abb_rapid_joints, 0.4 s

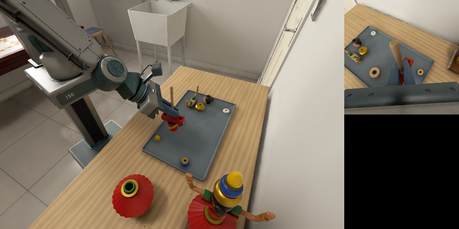R joints 35 42 41 113 62 13 64, 628 89 225, 47 54 -70, 75 -66 0, 7. Torso joints 573. Base. Camera 870 -194 596, -46 52 -72, 76 64 -2
MoveAbsJ [35.3,41.6,40.6,113.1,62.0,13.1,63.6], vmax, fine, tool0;
g_MoveTo 7.0;
Set_torso [573.1];
Set_base [0.0,0.0,0.0];

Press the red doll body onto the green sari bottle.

MoveAbsJ [50.1,53.1,64.5,116.8,62.1,-21.5,72.5], vmax, fine, tool0;
g_MoveTo 0.2;
